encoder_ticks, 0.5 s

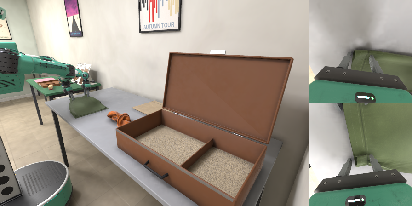R joints 73 -20 -107 59 -108 79 85, 519 231 818, 14 -12 -98, -1 -99 12, 56. L joints 78 31 -104 68 -81 70 33, 667 224 818, -14 -12 -98, 0 -99 12, 56. Torso joints 689. Base. Camera -18 -1463 1345, 66 66 -35, 70 -71 -1
2879,1816,834,2714,821,2945,3013,56,2932,2405,864,2818,1124,2840,2428,56,689,0,0,2048

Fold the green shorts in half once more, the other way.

2878,1818,832,2712,827,2954,3007,41,2930,2405,866,2820,1124,2833,2432,42,688,0,0,2048
